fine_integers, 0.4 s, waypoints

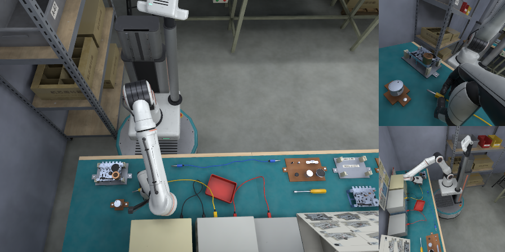R 500 17 11, 8 -25 -97, -96 -29 -1, 0, tips 25 51 154, 26 79 156, 9 62 102, -14 57 91, -30 56 82. Base. Camera 731 223 1164, -44 1 -90, 1 100 1
49954,1681,1115,23906,-17694,3223,0,2463,5061,15389,2607,7901,15561,898,6170,10202,-1381,5744,9125,-3042,5582,8227,0,0,0

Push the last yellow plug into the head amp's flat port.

50720,3449,3835,26401,-15416,3449,0,2510,5624,15210,2706,7330,15391,903,6178,9652,-1376,5828,8603,-2937,5680,7872,13,5,1
